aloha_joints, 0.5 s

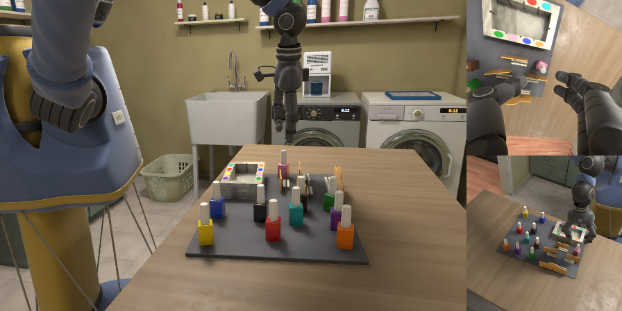R joints -29 138 39 116 -60 38 67, 661 -288 149, 1 14 -99, 0 99 14, 52, tips 0 -44 177, 15 30 178, -15 30 178. Torso joints 488. Base. Camera 506 -1176 348, 1 96 -29, 100 -2 -3
[-0.508, 2.403, 0.677, 2.032, -1.044, 0.662, 1.163, 0.34, 0.000, -0.044, 0.177, 0.015, 0.030, 0.178, -0.015, 0.030, 0.178, 0.488, 0.000, 0.000, 0.000]

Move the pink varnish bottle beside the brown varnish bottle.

[-0.535, 2.397, 0.672, 2.044, -1.019, 0.631, 1.176, 0.15, 0.000, -0.025, 0.177, 0.015, 0.020, 0.178, -0.015, 0.020, 0.178, 0.488, 0.000, 0.000, 0.000]
